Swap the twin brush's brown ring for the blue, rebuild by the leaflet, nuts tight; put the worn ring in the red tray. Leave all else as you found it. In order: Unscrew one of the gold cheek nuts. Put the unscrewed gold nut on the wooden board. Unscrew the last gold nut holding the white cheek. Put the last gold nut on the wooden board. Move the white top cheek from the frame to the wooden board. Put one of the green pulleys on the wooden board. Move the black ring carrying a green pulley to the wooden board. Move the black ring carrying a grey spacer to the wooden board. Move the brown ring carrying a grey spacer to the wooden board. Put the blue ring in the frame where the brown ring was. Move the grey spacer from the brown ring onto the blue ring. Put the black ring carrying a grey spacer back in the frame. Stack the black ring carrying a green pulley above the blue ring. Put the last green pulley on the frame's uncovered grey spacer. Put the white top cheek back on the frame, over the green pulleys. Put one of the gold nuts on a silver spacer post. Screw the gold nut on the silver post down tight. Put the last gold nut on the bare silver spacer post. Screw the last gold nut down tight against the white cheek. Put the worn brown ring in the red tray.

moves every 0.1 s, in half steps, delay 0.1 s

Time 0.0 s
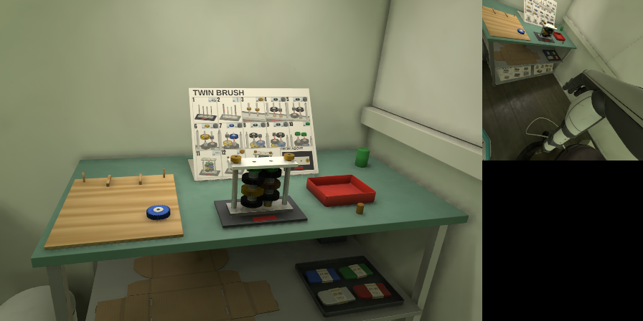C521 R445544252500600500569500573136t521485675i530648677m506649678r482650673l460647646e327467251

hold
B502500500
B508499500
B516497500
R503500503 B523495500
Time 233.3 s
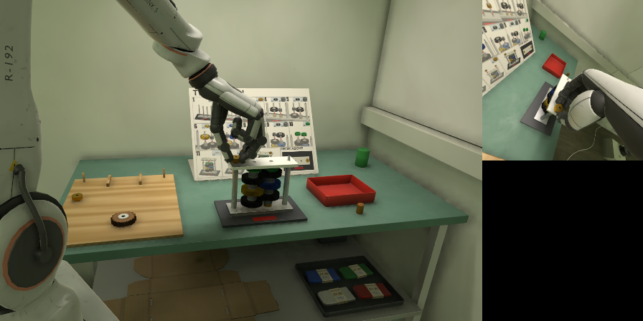C521 R502573451500600500598500521013t516551675i534587678m509583676r486561579l469560572e444469348

Rt517523492i497484495m499493497
R500498503t508511498i498493498m500497499
Rt500499500i500501500m501500500
Rm501502500
R497498503t501499500i500502500m500502500
Rt501499500i500502500m500502500
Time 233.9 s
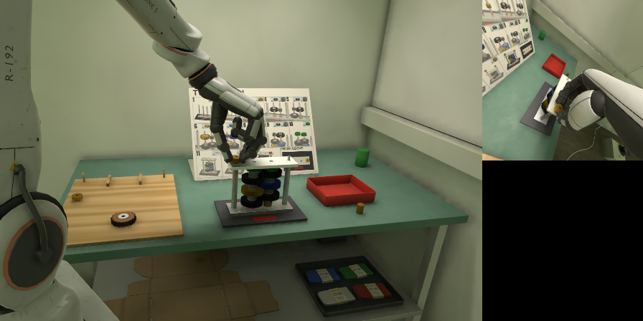C521 R502573452500600500598500520017t514548675i534589678m509584677r486561579l469560572e444469348

Rt501497500i500504500m500503500
Rt504489500i500508500m500510500r500500504l501498505
Rt505488501i499506500m500512500r500498505l500498504
Rt505491501m500509501r500497510l501497508
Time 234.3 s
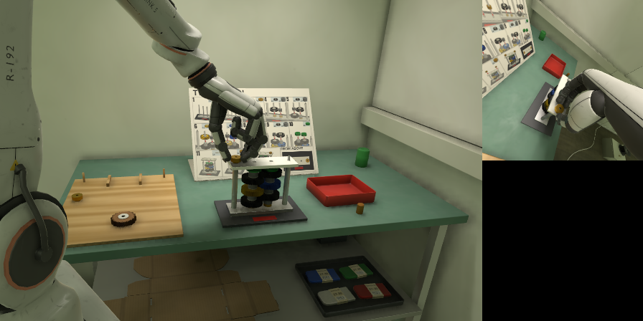C521 R502573452500600500598500520026t516544675i534593678m509590677r486561580l469559573e444469348

Rm500503501r500499506l500499505
R500494497t501498501i500502500m500501501r500500505l500500504
R500478497r500500503l500500502
R499462499500496500500r500500503l501500502
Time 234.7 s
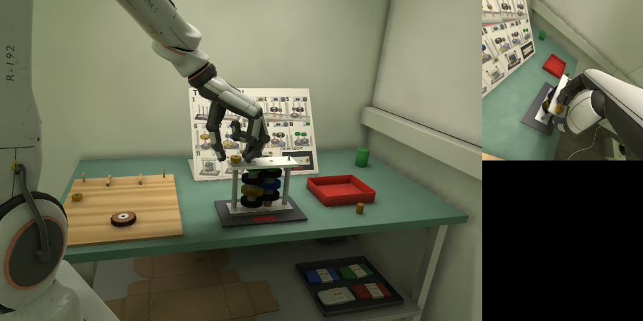C521 R502573452500600500598500520041t521535676i534597678m509599678r486559589l469557581e444469348

R489462497500484500500r500500503l501500502
R476472498500470500500t501500500r500499502l501500502
R455484498500464500500
R439492502500464500500r500499501l500499501
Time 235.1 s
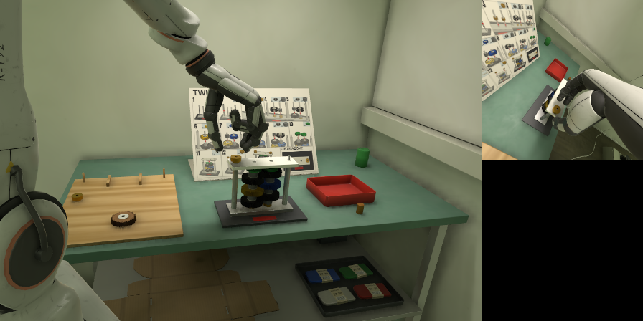C521 R499566452500600500595500532043t521534677i534599678m509599678r486558593l469557583e442468343

R431502502501464501500
R431510502501466501500
R428514502501464501500l501500501
R428516502500464503500
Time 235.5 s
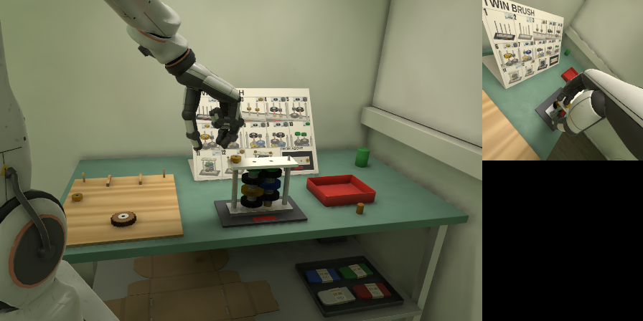C521 R485566453501600500583499556043t521534677i534599678m509599678r486557594l469556584e440467335

R428518502500464503500
R431520502501464501500
R433520502501464501500
R432522503500464503500
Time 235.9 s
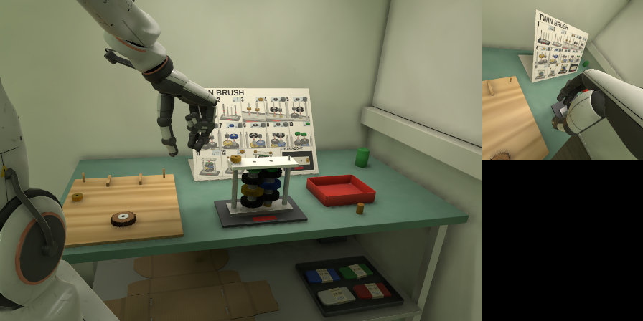C521 R469570454501600500564499577043t521534677i534599678m509599678r486557594l470556585e439467330

R432522503500464503500
R433522502501466504500
R431524502501464504500
R432524503500464503500
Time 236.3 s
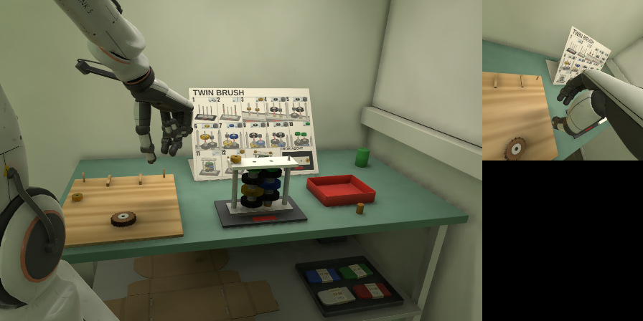C521 R454575455501600500541500591043t521534677i534599678m509599678r486557594l470556585e439467329

R433526502500466503500
R433526502501466504500
R431526502501464504500
R431526502501462501500
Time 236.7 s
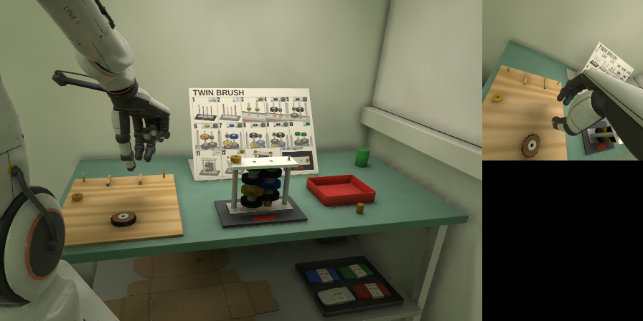C521 R439581456501600500516500599043t521534677i534599678m509599678r486557594l470556585e439467332

R433526502501464501500
R431528502500466503500
R429528503500464506500
R433528502501464504500
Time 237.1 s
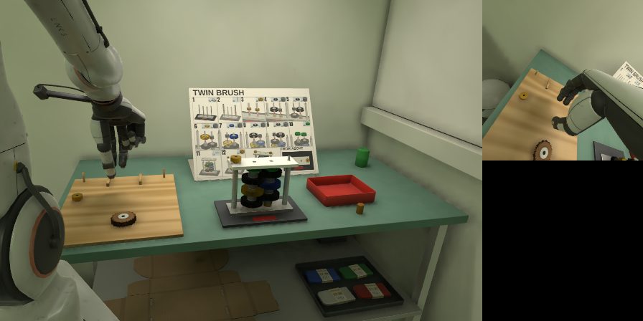C521 R424587457502600500488500599043t521534677i534599678m509599678r486557594l470556585e438467337

R433528502501464504500
R432528501500466503500
R435530503500466503500
R439536502500464503500
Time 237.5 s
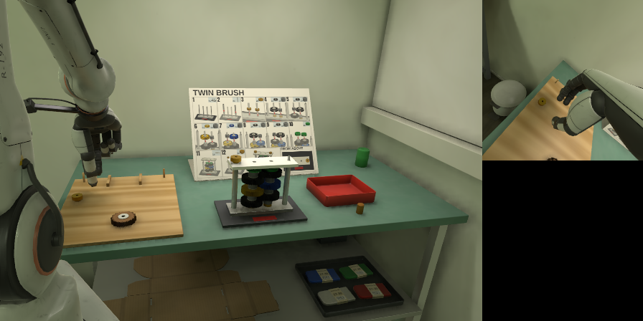C521 R410593458502600500462501592043t521534677i534599678m509599678r486557594l470556585e437468346

R458538501501464504500
R472536499500466506500
R489518500501482504500
R497506500500494503500
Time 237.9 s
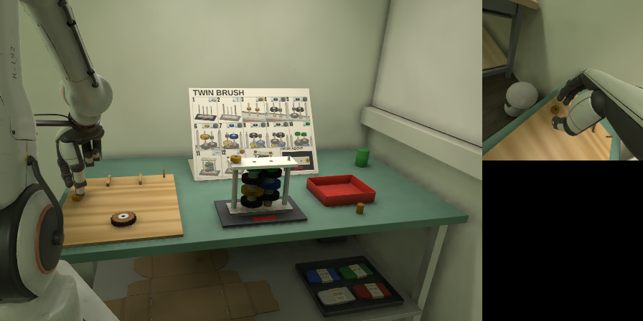C521 R400602458501600500439501579043t521534677i534599678m509599678r486557594l470556585e435471356

hold
hold
hold
hold
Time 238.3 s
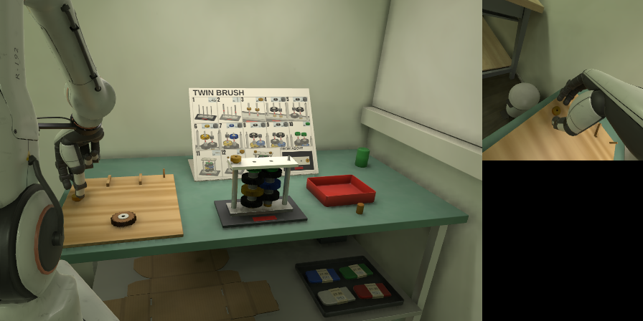C521 R400602458500600500436500577043t521534677i534599678m509599678r486557594l470556585e435471358

hold
hold
R501512499t500505500i500496500m500496500
R501524499t500505499i500498499m500498499
R501526499t501514497i499493499m500494498r500500497l500500497
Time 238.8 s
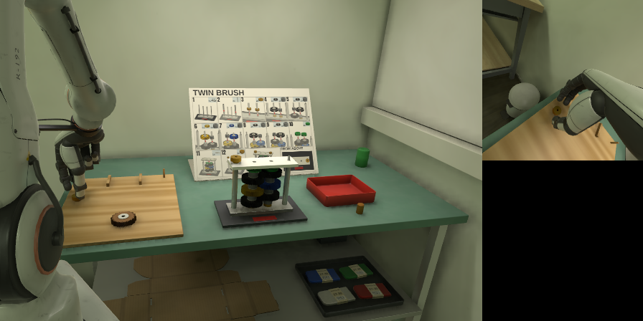C521 R400604458500600500437500577039t522536677i534597678m509597678r486557594l470556585e435471358

R500516500t500501500i500499500m500499500r499500500l500499500
R501508499t500509498i499495499m500495499r500500498l500500498
Rt499495501i501500500m500500501r500500502l500500501
Rt500504499i500498499m500498499r500501500
